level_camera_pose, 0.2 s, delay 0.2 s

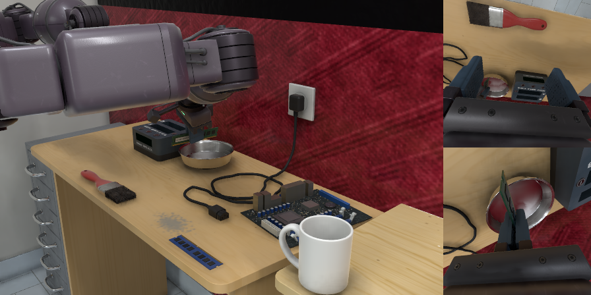R -75 393 1187, 1 92 38, -49 -33 80, 3. L -297 270 1118, 0 100 0, -62 0 78, 94. Camera 488, -1 34 94, 100 2 0
R481598547501592538451467580003 L426567530500600500438500578094

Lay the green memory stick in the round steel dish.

R486605557494587549453454576000 L426568530500600500438500578094
